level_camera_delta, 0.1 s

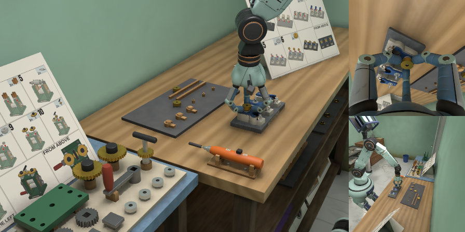R 195 536 1076, 4 99 11, -82 -3 57, 26, tips 0 -21 131, 18 10 131, -19 9 132. Base. Camera 584, -1 46 89, 100 2 0

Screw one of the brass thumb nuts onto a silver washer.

R501500500498445494499t500500500i499499499m500500500 B500500500
